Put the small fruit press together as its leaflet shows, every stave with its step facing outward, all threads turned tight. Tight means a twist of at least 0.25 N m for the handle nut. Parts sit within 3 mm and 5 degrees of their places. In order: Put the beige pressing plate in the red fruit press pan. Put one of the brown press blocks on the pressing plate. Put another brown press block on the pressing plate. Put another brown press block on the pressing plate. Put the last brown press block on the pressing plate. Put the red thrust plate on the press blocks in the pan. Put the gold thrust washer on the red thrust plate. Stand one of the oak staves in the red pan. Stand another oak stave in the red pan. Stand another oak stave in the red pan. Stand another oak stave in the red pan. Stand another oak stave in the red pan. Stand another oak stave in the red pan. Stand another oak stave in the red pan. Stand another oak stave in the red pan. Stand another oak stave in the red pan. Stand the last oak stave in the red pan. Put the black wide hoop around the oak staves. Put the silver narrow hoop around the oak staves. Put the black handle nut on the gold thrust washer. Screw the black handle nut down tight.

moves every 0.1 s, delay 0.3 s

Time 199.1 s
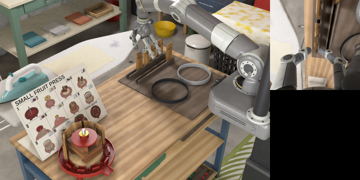C538 R507775706492599506575510435023t500476676i530624657m500522678r470625657e553675617

R500516500
R501519500t500504500m500496500
R500516501t500505500
R500512500t500505500m500496500
Rt500505500m500496500
R500502500t500505500m500496500
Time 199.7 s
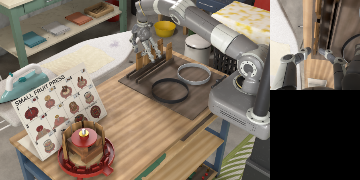C538 R507781706492600506575510435022t500476676i530624657m500522678r470625657e553678618

Rt500505500m500496500
R500501500t500505500m500496500
Rt500505500m500496500
Rt500501500m500499500
Rt500504498i500498502m500492497r500498502
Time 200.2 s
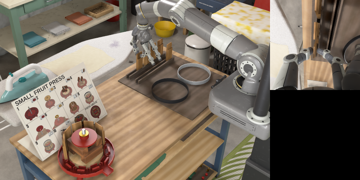C538 R507784706492599507575510435009t500483676i530624657m500516678r470625657e553680619

Rt500509496i500495505m500485493r500494505
Rt500513494i500493506m500480490r500493506
Ri500492506m500481491r500492506
R500500500i500492506r500492506
R500496500i500492506m500481492r500492506
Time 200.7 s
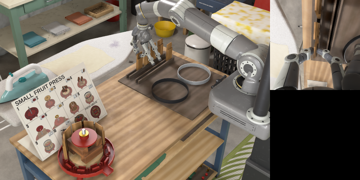C538 R507784706492599507575510435004t500486676i530624658m500514678r470624658e552680619

R500489500i500492505r500492505
R500479500i500492505r500492505
R500469498500499500500i500492505r500492505
R498458494500496499500i500492505r500492505
R496451488500492499500i500492504r500493504
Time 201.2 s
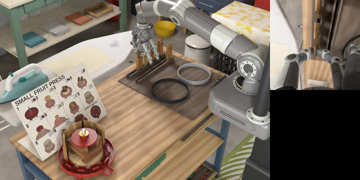C538 R507782706492599507575510435002t500487675i530610668m500513677r470610668e553679618

R491453476499484500500
R487459464498476499500
R484470454498469499500i500496501r500498501
R480481447498465499500
R479489444499462498500
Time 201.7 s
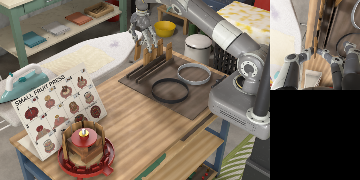C538 R505761702492599506581511442002t500487675i530599674m500513678r470600674e553662612

R479493444499461498500
R479494444498462498500
R479494444498462498500
R479495443499461498500
R479495443499462498500
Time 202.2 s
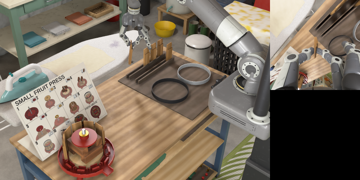C538 R495748675492600500600508502002t500487675i530594676m500513678r470598675e553645598

R479494443499462497500
R479494444500462498500e498492484
R479495444500462498500
R480494444500462498500
R479494443500462498500
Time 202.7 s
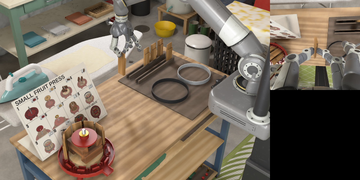C538 R482744641499600494567505575002t500487675i530594676m500513678r470598675e552638586

R479494443500462498500
R480494443500462499500
R480495443500462499500
R480494443501462499500
R479495443501463499500
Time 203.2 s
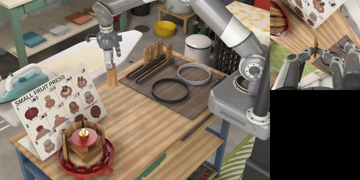C538 R470741610506600497498503600002t500487675i530594676m500513678r470598675e550635576

R479495443501462500500
R480494444501462500500
R481494444501462500500
R480495443501462501500
R480495443501462501500
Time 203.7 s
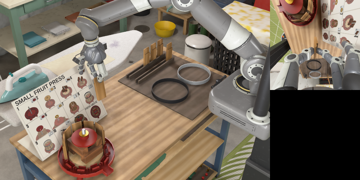C538 R458737578507600504431502572002t500487675i530594676m500513678r470598675e545636564

R481494443501462501500
R481496443501462501500
R480500444500462501500
R480509446500463502500
R482518448500464502500
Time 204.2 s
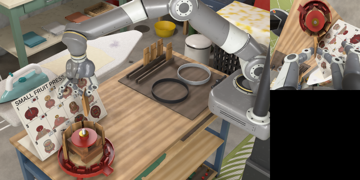C538 R446733547501600510400500507002t500487675i530594676m500513678r470598675e540640553

R485530454500469502500
R487542463500475502500
R490550475499482501500
R494552486499489501500m500480490r500499500
R498546494499495501500
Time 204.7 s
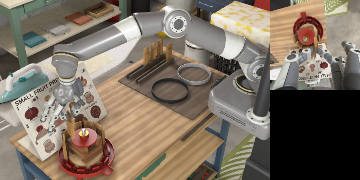C538 R435740518492599508419499442002t500487675i530594676m500513678r470598675e533652541

R500538498
R500526501500500501500m500480491r500498501
R500516501
R501507501
hold
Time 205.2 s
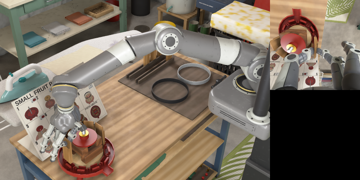C538 R432765509491599506432498427002t500487675i530594676m500513677r470597676e527667538

hold
hold
R500501500
hold
hold
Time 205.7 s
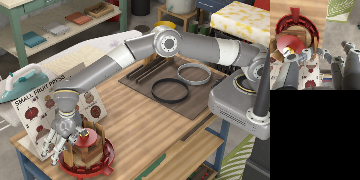C538 R432769510490599506432498427002t500487675i530594676m500513678r470595677e526668538

R501501503
R502502506500500501500
R503504507
R503505506
R501505503
R500505501
R501504499
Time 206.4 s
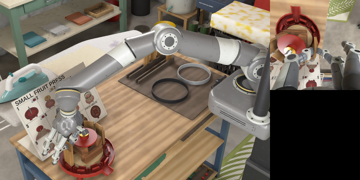C538 R433770512489599506432497427002t500487675i530594676m500513678r470595677e527666539

R502503498
R502502498499499500500
R501501500498499499500
R500502502498500498500
R498504503498501497500
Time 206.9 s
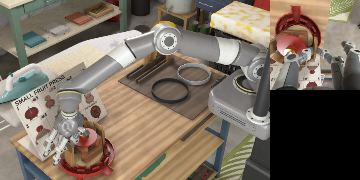C538 R433772512489599506432497427002t500487675i530594676m500513678r470595677e527667540

R496506504497500497500
R495508505497500497500
R495508505497500497500
R496508504497500497500
R498505502498500498500
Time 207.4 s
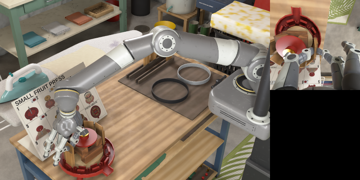C538 R433773512493600503432497427002t500487675i530594676m500513678r470595677e525670541

R499502501
hold
hold
Rt500508497m500485493
R500499500t500503499m500495498
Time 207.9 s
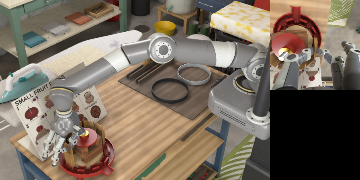C538 R431776514497600498432497427002t500487675i530594676m500513678r470595677e523678542

Rt500499500m500501500
Rt500498500m500502500
Rt500496500m500503500
hold
Rt500497500i500504498m500502500r500504498
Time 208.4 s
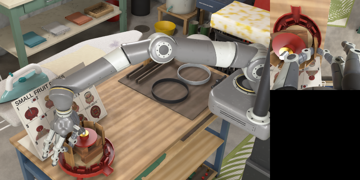C538 R431776514497600498432497427005t500486675i530594676m500515678r470595677e523677542

Rt500497500i500514493r500516491
Ri500522487r500520488
R500496500t500498500i500520488r500519487
R501489500r500515489
R501477501i500508494r500510492
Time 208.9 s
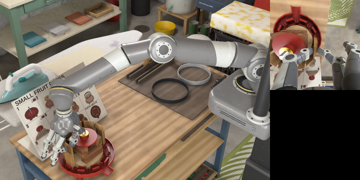C538 R431776514497600498432497427012t500482675i530603672m500517678r470604672e523677542

R501467501i500507495r500507495
R501459503500502500500
R503459507500504499500t500495500m500505500
R507469517500511499500i500501499e508476513
R512482529501519499500
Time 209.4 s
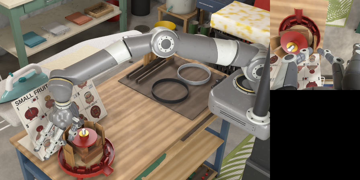C538 R431763514497600498432496427014t500480676i530623659m500517678r470624658e525671542

R517493542501527499500
R521499551500533498500
R523502556500536498500
R523503558500538498500
R524503558500538498500
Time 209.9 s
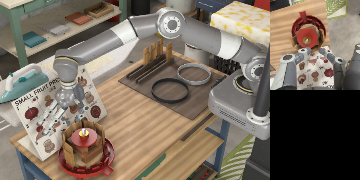C538 R436751527497600500414497449023t500476676i530624657m500522678r470625657e530656550

R524503559500538498500
R524503559500538498500
R524503559499538498500
R524503559499538498500
R524503559499538499500
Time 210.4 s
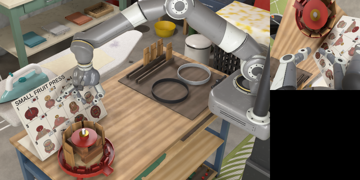C538 R451752562501600500404500527023t500476676i530625657m500522678r470624657e539643563

R523502558499538499500
R524503558499538499500
R524503559499537499500
R524503559499537499500
R524503559499538499500
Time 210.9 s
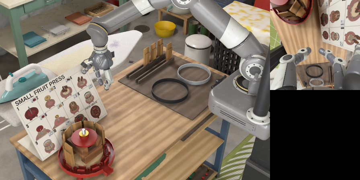C538 R465754594502600497448504585023t500476676i530625657m500522678r470624657e547637574

R524504558499538500500e509502523
R524503558499538501500e510502523
R524503559499537501500
R524503559499537501500
R524503558499538501500
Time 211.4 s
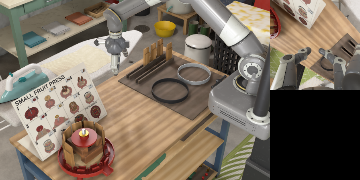C538 R479755627499600494519507598023t500476676i530625657m500522678r470624657e552637585

R525503558499538501500
R525503558499538501500
R524504558500538501500
R523503558501537502500
R524503558501537502500
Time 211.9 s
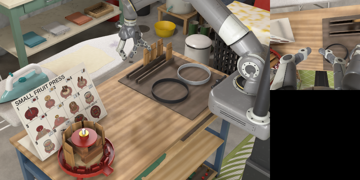C538 R491756656493600493575509565023t500475676i530625657m500522678r470624657e556641597

R525503558500538502500
R524503558501538502500
R523504557501537502500
R522504553501535501500
R520507547502531501500
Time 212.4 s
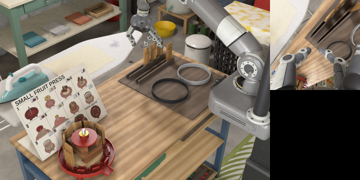C538 R506757692488599500599512490023t500475676i530625657m500522678r470624657e557651609

R514515536502523501500
R509525524502515501500
R504533512501508501500
R501535503
R500527500501500500500
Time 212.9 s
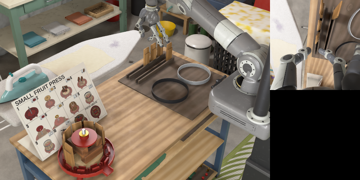C538 R517762716489599508577514438023t500475676i530625657m500522678r470624657e560668621

R500517499
R500508499
hold
hold
R500505500
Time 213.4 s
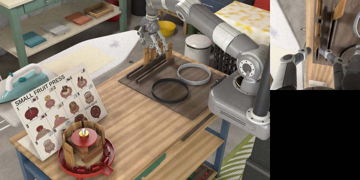C538 R518776718489599509574515435023t500475676i530625657m500522678r470624657e560677624

R500511501
R500516501
R500519500t500503500m500496500
R500517500t500504500m500495500
R500512500t500504500m500495500
R500507500t500504500m500495500
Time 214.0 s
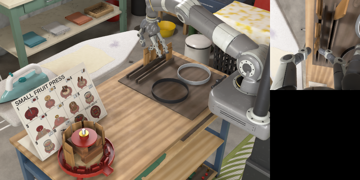C538 R518779719489599510574515435023t500475676i530625657m500522678r470624657e560680625

Rt500504500m500495500
Rt500504500m500495500
Rt500504500m500495500
Rt500504500m500495500
Rt500499500m500499499
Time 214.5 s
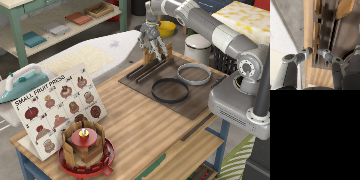C538 R518785719489599510574515435011t500481675i530625657m500515678r470624657e560683626

Rt500504498i500497502m500492496r500499501
Rt500509496i500493506m500484492r500495504
Rt500513495i500493506m500481491r500492507
Ri500492506r500493506
R500500500t500512495i500492506r500492506
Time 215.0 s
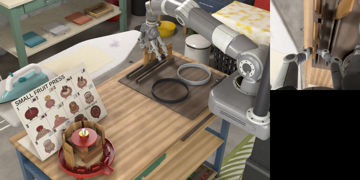C538 R518785719489599510574515435006t500483676i530624658m500512678r470624657e560683626

R500495500i500492506m500482492r500491506
R500489500i500492505r500493505
R500478500i500492505r500492505
R500468499i500492505r500492505
R500456499i500492505
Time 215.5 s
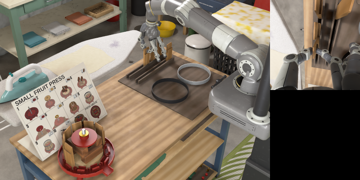C538 R518784719489599510574515435003t500484675i530612667m500511677r470612667e560683625

R500450496500498500500i500493504r500495503
R497453488500492500500
R493461478499484499500
R488474464498474498500
R484485453498466499500
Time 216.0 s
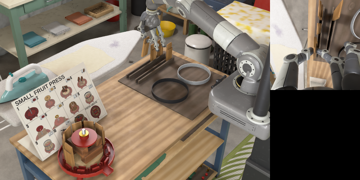C538 R518764718488599510575516436002t500485675i530600674m500511677r470603673e560670622

R482491445498461499500i500498500m500481491
R482493442499458498500
R481495441498458498500i500498501e503474481
R481495442498458497500
R481495442499458497500
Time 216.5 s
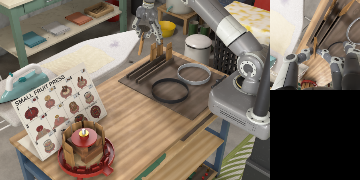C538 R510750697486599502597514482002t500485675i530597675m500511677r470601674e560651611

R480495441499458498500
R480495441499458498500
R481495442499458497500
R481495442500458497500
R480495441500459498500
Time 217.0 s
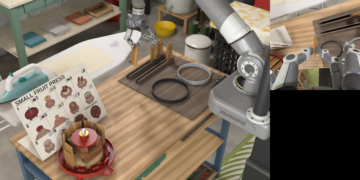C538 R499747664493599493580510559002t500485675i530596676m500511677r470601674e560638599

R480494440500459498500
R481494441501459499500
R482495442501459499500
R482494441501459498500
R481494441501459499500
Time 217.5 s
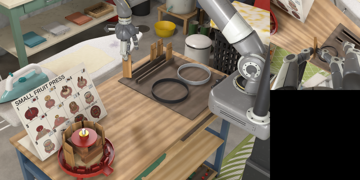C538 R488743632503600492513507599002t500485675i530596676m500511677r470601674e559631586

R481495441501459500500
R482495441501459500500
R482494441501459500500
R482494442501459500500
R482494442501459501500
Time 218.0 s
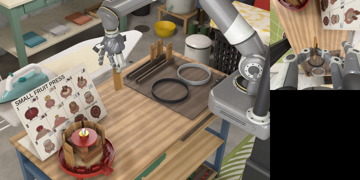C538 R477740599508600500437505578002t500485675i530596676m500511677r470601674e557627574

R482495441501459501500
R482494441501458501500
R482495441501458502500
R482495442500459502500
R483494443500459502500
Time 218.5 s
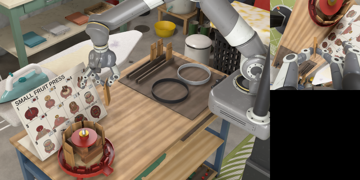C538 R468736570504600507401503517002t500485675i530596676m500511677r470601674e554627564

R483494443499459502500
R482496442499459502500
R482498443499459502500
R484506448499463502500
R486516456499468502500
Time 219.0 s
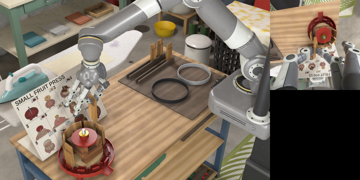C538 R456732535494600508425500434002t500485675i530596676m500511677r470601674e549630556

R490532468499476501500e481524495
R493545479499484501500e481526498
R496553491499492501500
R499555498
R501549501
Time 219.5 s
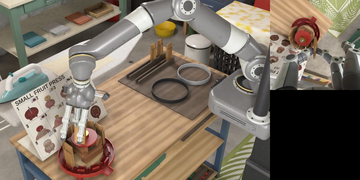C538 R447739508489599501481499402002t500485675i530596676m500511677r470601674e539641549

R501539502
R501527502
R501516501
R501507501
hold
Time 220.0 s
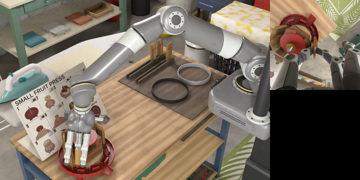C538 R446763505489599499489498401002t500485675i530596676m500511677r470601674e532653549

hold
R500501500
hold
hold
R500501503
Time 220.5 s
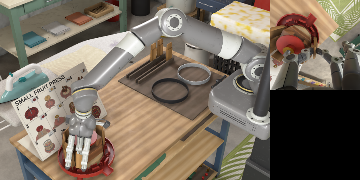C538 R446769506488599499488498401002t500485675i530596676m500511677r470601674e531655549

R500502505
R499504506500500501500
R499505505
R500505503
R501506502
R502505501
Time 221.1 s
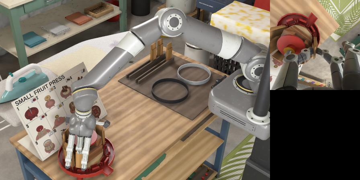C538 R446770507488599499488498401002t500485675i530596676m500511677r470601674e531655550

R503503500
R502501500500500499500
R501501500499500498500
R499502500499500497500
R497503501500500497500
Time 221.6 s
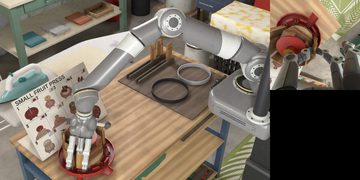C538 R447772508487599499488498401002t500485675i530596676m500511677r470601674e531656550

R495504500500500496500
R494506500500500495500
R493506501499500496500
R494506501499500496500
R496503501
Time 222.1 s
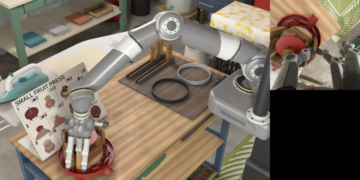C538 R446773508492600498488497401002t500485675i530596676m500511677r470601674e529660550

hold
R500501500
hold
Rt500508497i500499500m500485494
Rt500503499i500499500m500495498
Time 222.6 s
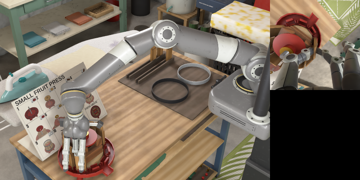C538 R443775508499600497488497401002t500485675i530596676m500511677r470601674e526667548

R500500500t500499500i500501500m500501500
Rt500498500i500501500m500502500
Rt500496500m500503500
Rt500497500
hold
Ri500514492m500503500r500512493
